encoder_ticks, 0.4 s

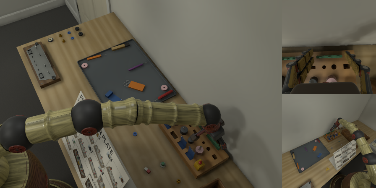R joints 4 67 2 40 9 52 -26, 962 -25 85, 33 10 -94, 30 -95 0, 92. Torso joints 187. Base. Camera 532 -506 1196, 12 57 -81, 98 -22 -1
2091,2808,2070,2508,2154,2638,1755,92,187,0,0,2048

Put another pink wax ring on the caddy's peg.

2057,2674,2096,2621,2161,2666,1646,52,187,0,0,2048
